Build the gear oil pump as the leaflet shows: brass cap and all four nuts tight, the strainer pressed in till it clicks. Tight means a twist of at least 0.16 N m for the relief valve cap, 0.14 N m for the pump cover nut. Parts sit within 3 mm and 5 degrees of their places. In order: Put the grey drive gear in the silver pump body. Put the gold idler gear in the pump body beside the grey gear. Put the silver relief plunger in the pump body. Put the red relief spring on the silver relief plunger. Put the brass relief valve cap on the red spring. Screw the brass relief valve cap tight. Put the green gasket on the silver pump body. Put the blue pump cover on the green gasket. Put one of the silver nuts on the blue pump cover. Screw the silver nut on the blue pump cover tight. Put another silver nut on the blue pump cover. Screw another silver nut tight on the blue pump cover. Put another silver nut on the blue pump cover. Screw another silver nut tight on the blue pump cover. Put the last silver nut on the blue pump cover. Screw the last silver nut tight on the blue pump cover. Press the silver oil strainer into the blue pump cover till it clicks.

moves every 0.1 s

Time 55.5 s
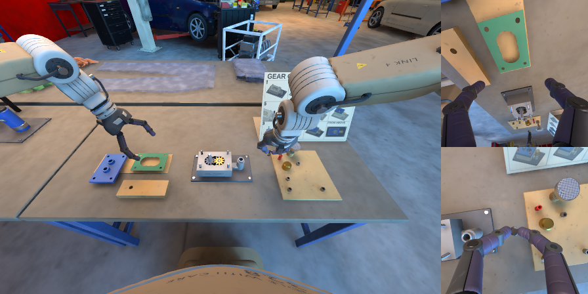C548 R542602335507593535598499481009t500487645i500512646e585513297 L428600341536593500513495599098t500558646i500443647e388524289 E500548

R449502496500498501500e452500507 L482524500492481500500
R454504497500498501500e453498502 L492533499496490501500
R461504498500498501500 L498535499
R471504498 L502529499
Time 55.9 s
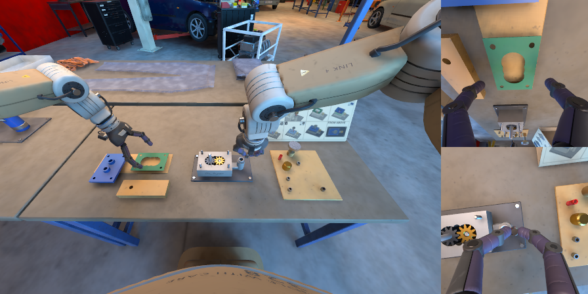C548 R522604335506594534599500484009t500487645i500512646e565513298 L425614342535594499500501600098t500558646i500443647e388531290 E500548

R482502498 L502517499
R492500498501499500500 L502507498
L501501498501500500500
hold
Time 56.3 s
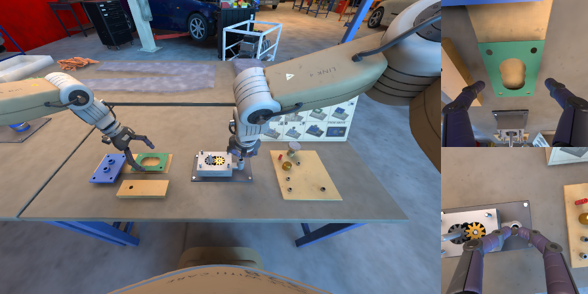C548 R519605334506593535599500485009t500487645i500512646e560514298 L425618342535594500501500600098t500558646i500443647e388534290 E500548

hold
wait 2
R502499499 L502498499
R503499499 L503498498
R503499499
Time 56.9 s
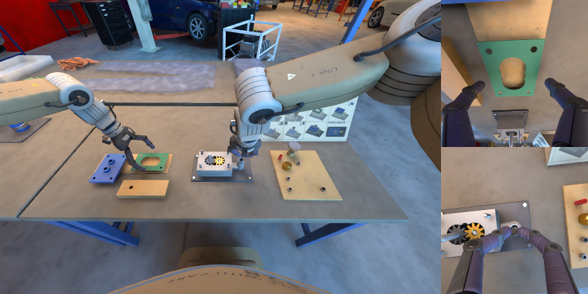C548 R519605335506593535599500485009t500487645i500512646e561514298 L425618341535594500501500600098t500558646i500443647e388534290 E500548

hold
hold
R501500499
R500501499 L501498499
R500502499
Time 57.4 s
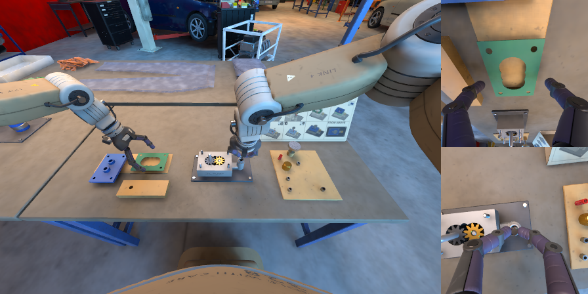C548 R519606335506593535599500485009t500487645i500512646e561515299 L425618342535594500501500600098t500558646i500443647e388534290 E500548

R501502499
R501503499
R501503499
R501504498
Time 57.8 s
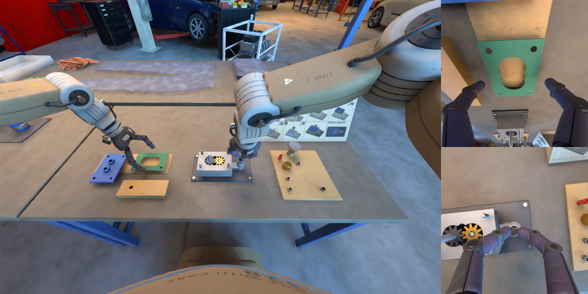C548 R519607335506593535599500485009t500487645i500512646e560516299 L425618342535594500501500600098t500558646i500443647e388534290 E500548

R501504498
hold
hold
hold
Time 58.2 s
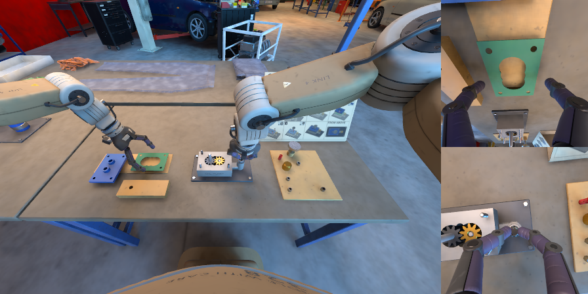C548 R519609335506593535599500485009t500487645i500512646e560517299 L425618342535594500501500600098t500558646i500443647e388534290 E500548

Rt500505498i500493497
Rt500499500i500499500
Rt500498500i500502500
Rt500496500i500504500
Rt500495500i500506500
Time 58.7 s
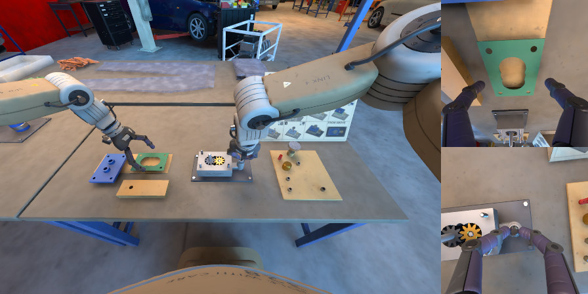C548 R519609335506593535599500485013t500485646i500515646e560517299 L425618342535594500501500600098t500558646i500443647e388534290 E500548

Rt500495500i500506500
Ri500504500
hold
hold
hold
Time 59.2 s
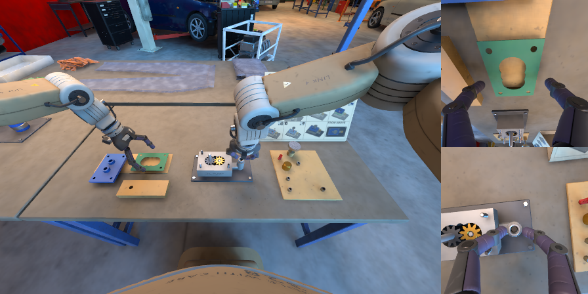C548 R519609335506593535599500485024t500480646i500520646e560517299 L425618342535594500501500600098t500558646i500443647e388534290 E500548

R502496499
R504491500
R512488502500501500500
R525488504500502500500
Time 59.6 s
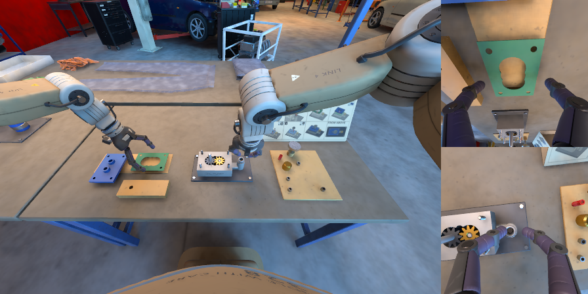C548 R523605336506593535599500484024t500480646i500520646e563515299 L425618342535594500501500600098t500558646i500443647e388534290 E500548

R538492507500504500500
R548500510500505500500
R553507512500505500500
R553512512500505500500
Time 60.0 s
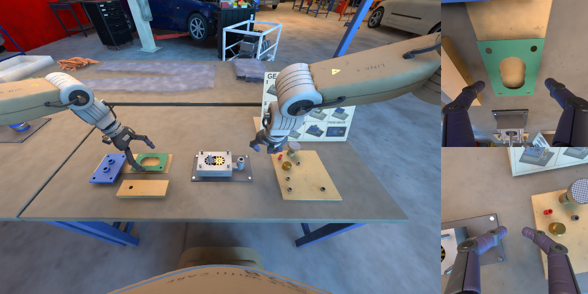C548 R544607341508593535597500477024t500480646i500520646e579514299 L425618342535594500501500600098t500558646i500443647e388534290 E500548

R550514510500504500500
R543514508501504500500e528509496
R536512507
R523508504500502500500
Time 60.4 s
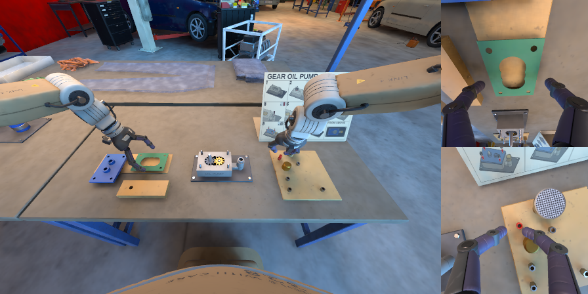C548 R561613345510593534596500472024t500480646i500520646e592519297 L425618342535594500501500600098t500558646i500443647e387534290 E500548

R512505502
R505501500
hold
hold
hold
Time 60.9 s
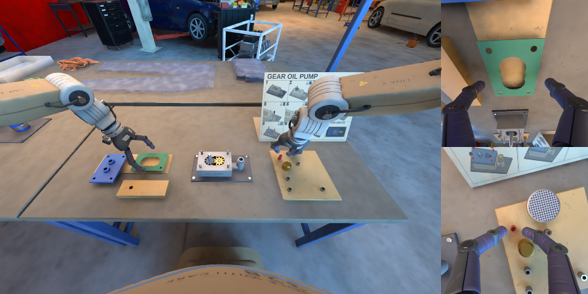C548 R563614345510593534596500471024t500480646i500520646e594520296 L425618342535594500501500600098t500558646i500443647e387534290 E500548

hold
hold
R499498499
hold
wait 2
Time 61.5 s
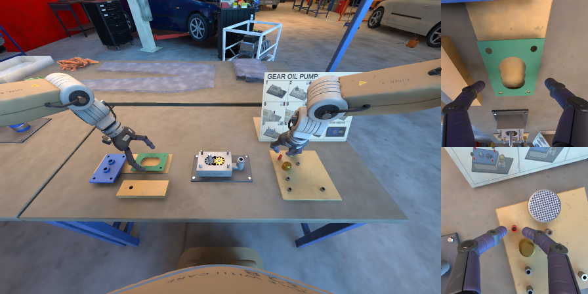C548 R562614345510593534596500471024t500480646i500520646e594520296 L425618342535594500501500600098t500558646i500443647e387534290 E500548

R501503499501500500500
R501507499
R501510499
R500512500
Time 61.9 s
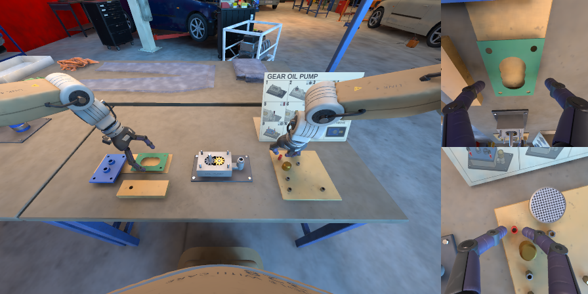C548 R562617345510593535596500471024t500480646i500520646e594522297 L425618342535594500501500600098t500558646i500443647e387534290 E500548

R500511499
R500506499
R501502499
hold
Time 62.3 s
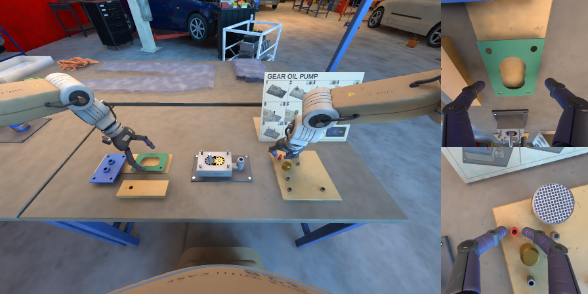C548 R563621345510593535596500471024t500480646i500520646e593524298 L425618342535594500501500600098t500558646i500443647e387534290 E500548

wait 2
Rt500504500i500496500
hold
Rt500504500i500496500
Rt500504500i500496500
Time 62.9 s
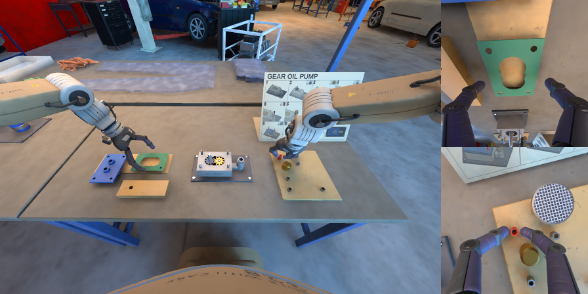C548 R563621345510593535596500471018t500483646i500517646e593524298 L425618342535594500501500600098t500558646i500443647e387534290 E500548

Rt500504500i500496500
Rt500504500i500496500
Rt500504500i500496500
Rt500501499i500498499
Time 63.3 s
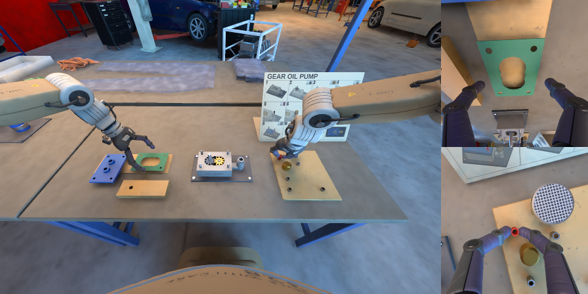C548 R563621346510593535596500471010t500487646i500514647e593524298 L425618342535594500501500600098t500558646i500443647e387534290 E500548

Rt500504498i500492497
Rt500508496i500486494
Rt500510496i500485493
Rt500510496
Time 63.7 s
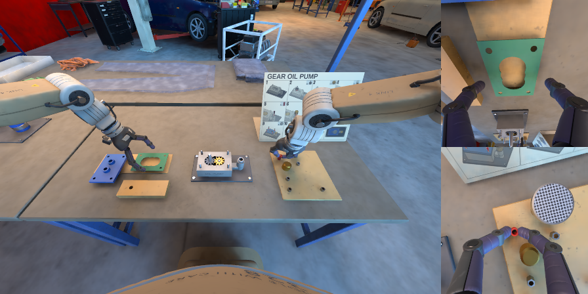C548 R563621346510593535596500471008t500488645i500512646e593524298 L425618342535594500501500600098t500558646i500443647e387534290 E500548

R500499498t500510496i500486494
hold
hold
hold
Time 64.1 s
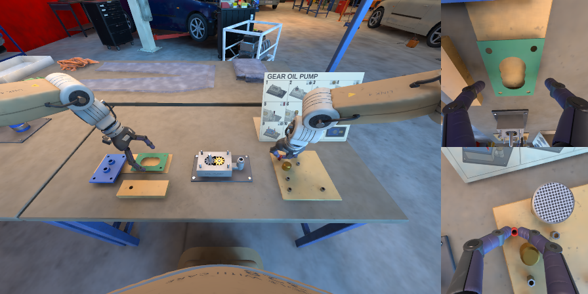C548 R562621345510593535596500471007t500488645i500512646e593524298 L425618342535594500501500600098t500558646i500443647e387534290 E500548

R500497499
R499493499
R494485498
R487477495500499499500
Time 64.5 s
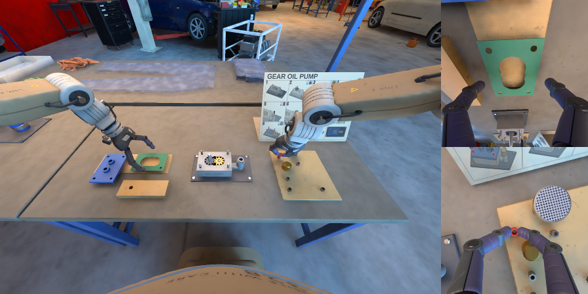C548 R560616345510593535596500471007t500488645i500512646e593522297 L425618342535594500501500600098t500558646i500443647e387534290 E500548

R480470493500498499500
R472467492500498500500
R464471490500497500500
R459479489499496500500
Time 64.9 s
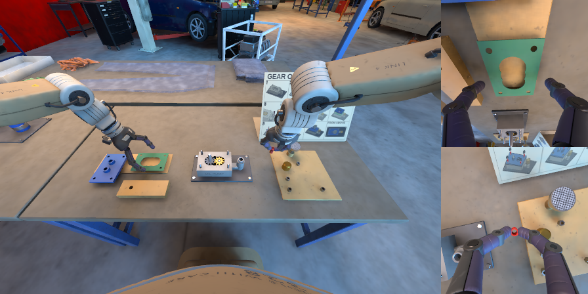C548 R547604342509593536597500476007t500488645i500512646e585514297 L425618342535594500501500600098t500558646i500443647e387534290 E500548

R455488488499496500500e463491503
R454496487500496500500
R456501488500496500500
R461505489500497500500
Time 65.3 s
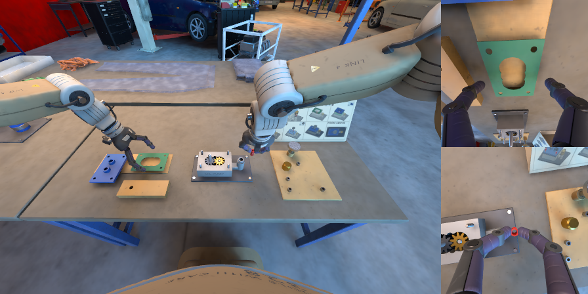C548 R527603337507593536598499481007t500488645i500512646e569512298 L425618342535594500501500600098t500558646i500443647e388534290 E500548

R470506491500497501500
R481504494
R490502496
hold
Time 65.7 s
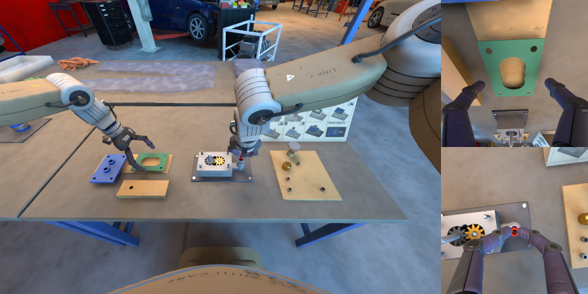C548 R519605335506593536599500483007t500488645i500512646e561515299 L425618342535594500501500600098t500558646i500443647e388534290 E500548

R500499498
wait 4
R502499499
hold
R502499499
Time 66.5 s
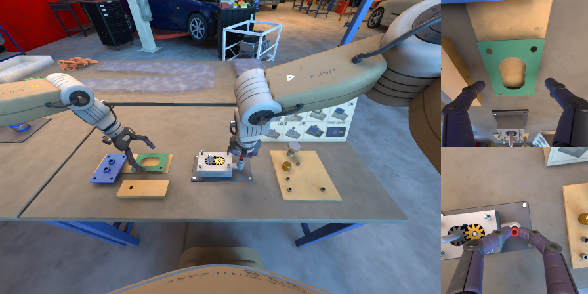C548 R519605335506593536599500483007t500488645i500512646e561515299 L425618342535594500501500600098t500558646i500443647e388534290 E500548

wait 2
R501499499
R501500499
R501501499
R501502499
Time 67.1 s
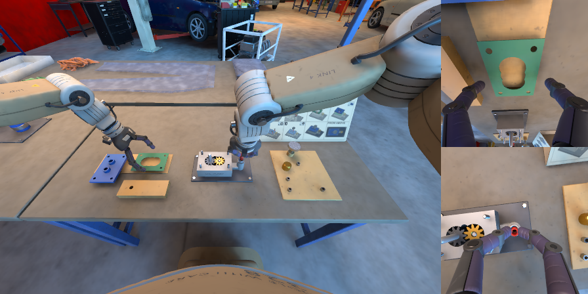C548 R519606335506593536599500483007t500488645i500512646e561515299 L425618342535594500501500600098t500558646i500443647e388534290 E500548

R501502499
R501502499
R501504499
R501505499
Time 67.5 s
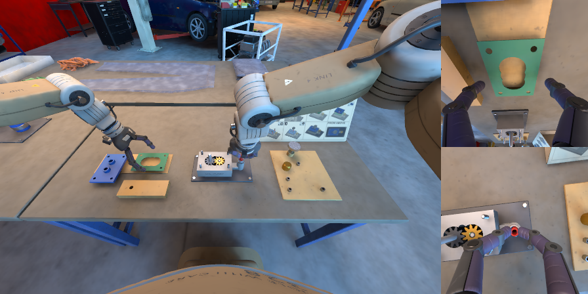C548 R519608335506593536599500483007t500488645i500512646e560516299 L425618342535594500501500600098t500558646i500443647e388534290 E500548

R501504499
R501502499
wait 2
R501499498t500508497i500490496
Rt500503499i500497499
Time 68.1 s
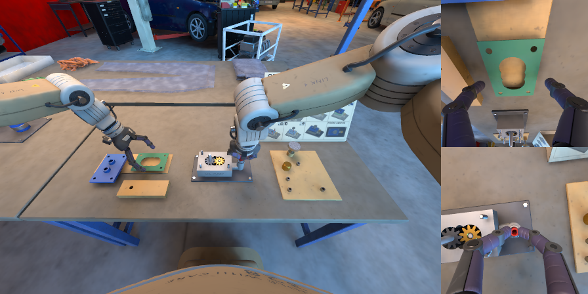C548 R519609335506593536599500483007t500488645i500512646e560517299 L425618342535594500501500600098t500558646i500443647e388534290 E500548

R501499499t500499500i500501500
Rt500497500i500503500
Rt500495500i500504500
Rt500484500i500516500
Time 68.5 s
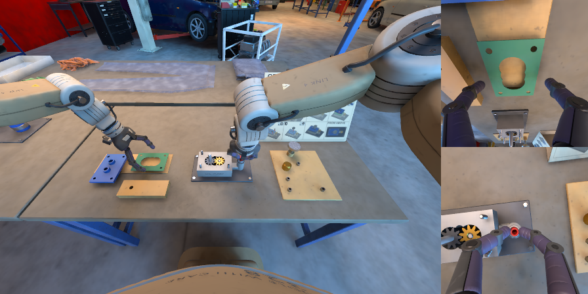C548 R519609335506593536599500483013t500485646i500515646e560517299 L425618342535594500501500600098t500558646i500443647e388534290 E500548

Rt500486500i500514500
Rt500490500i500511500
hold
hold
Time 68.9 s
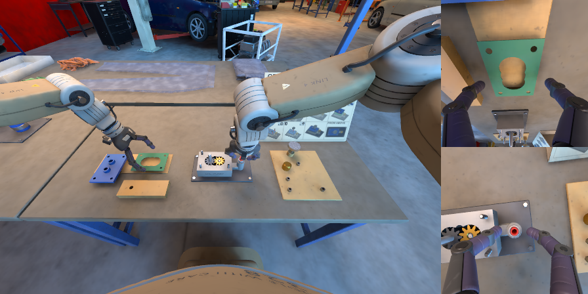C548 R519609335506593536599500483040t500471646i500528646e560517299 L425618342535594500501500600098t500558646i500443647e388534290 E500548

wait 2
R501498499
R503493499
R508489499499500500500
R521487498496500500500
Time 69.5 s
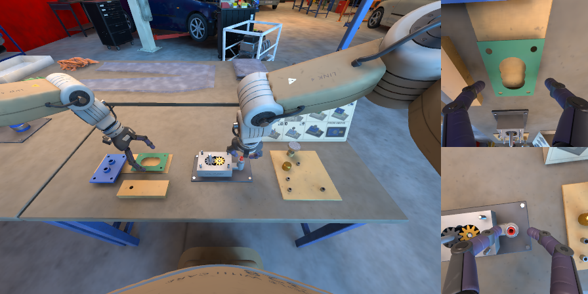C548 R521607335506593535599500483041t500471646i500528646e562516299 L425618342535594500501500600098t500558646i500443647e388534290 E500548

R534489499492500501500
R547495500489500502500
R555503500488500502500
R558508500487500502500
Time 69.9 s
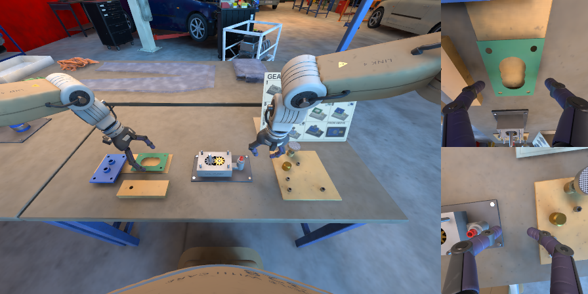C548 R543606335503598519599500484041t500471646i500528646e581514298 L425618342535594500501500600098t500558646i500443647e388534290 E500548

R555510499488500502500
R550511499489500502500
R545512500490500501500e518508496
R533510500493500500500e509505498
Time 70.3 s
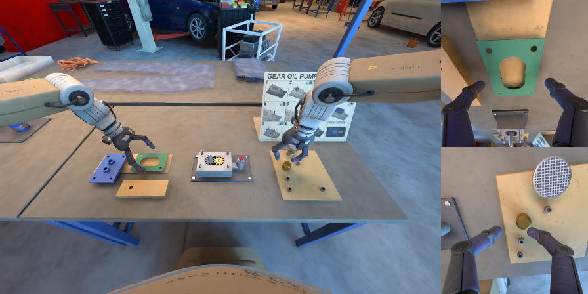C548 R563612335501600503599500484041t500471646i500528646e595518295 L425618342535594500501500600098t500558646i500443647e387534290 E500548

R519506499496500500500
R509503499
hold
hold
hold
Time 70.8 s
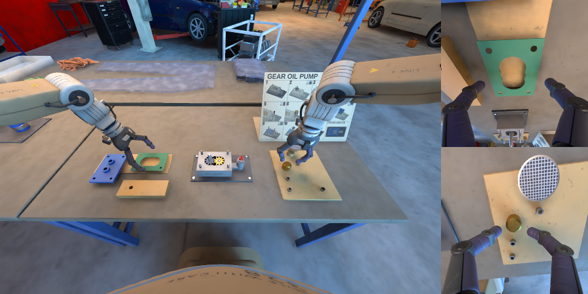C548 R566613335501600500599500484041t500471646i500528646e596519295 L425618342535594500501500600098t500558646i500443647e387534290 E500548

hold
hold
R499499498
hold
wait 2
